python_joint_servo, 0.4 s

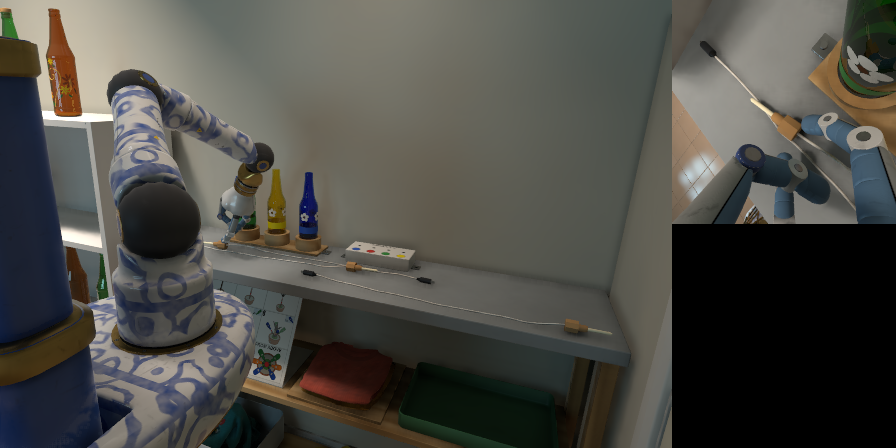R joints -55 57 -60 98 88 73 42, 550 253 53, 8 51 -86, 19 -85 -49, 40, tips 0 28 102, 24 14 146, -24 14 146. Torso joints 463. Base. Camera -408 -462 424, 89 36 -28, 38 -92 2
arm.servo_j([-0.962, 0.997, -1.048, 1.718, 1.537, 1.270, 0.739])
arm.gripper.move(0.040)
arm.move_thumb(0.000, 0.028, 0.102)
arm.move_index(0.024, 0.014, 0.146)
arm.move_middle(-0.024, 0.014, 0.146)
torso.move(0.463)
base.move(0.000, 0.000, 0.000)

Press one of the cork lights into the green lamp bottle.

arm.servo_j([-0.989, 1.066, -1.052, 1.648, 1.509, 1.257, 0.736])
arm.gripper.move(0.041)
arm.move_thumb(0.000, 0.028, 0.101)
torso.move(0.464)
